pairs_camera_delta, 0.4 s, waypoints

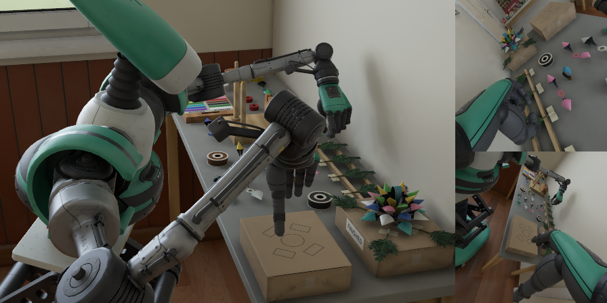R 84 90 1010, 0 91 42, 10 -42 90, 96, tips 15 -12 123, 21 106 124, 4 106 125, -13 107 122, -28 104 102. L 269 -42 1727, 0 91 41, -23 -40 89, 7, tips 18 -31 106, 18 -62 108, 6 -43 74, -10 -40 66, -21 -39 60. Base. Camera 774, 0 -91 -42

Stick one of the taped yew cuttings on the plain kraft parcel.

R: position x=+0 y=+0 z=+0 thumb thumb_x=+0 thumb_y=+0 thumb_z=+0 | L: position x=+10 y=+23 z=+12 rotation rx=+0.1 ry=+0.1 rz=-0.1 grip=+1 thumb thumb_x=+0 thumb_y=+0 thumb_z=+0 index index_x=+0 index_y=+0 index_z=+0 middle middle_x=+0 middle_y=+0 middle_z=+0 ring ring_x=+0 ring_y=+0 ring_z=+0 little little_x=+0 little_y=+0 little_z=+0 | base forward=+0 left=+0 turn_left=+0.0
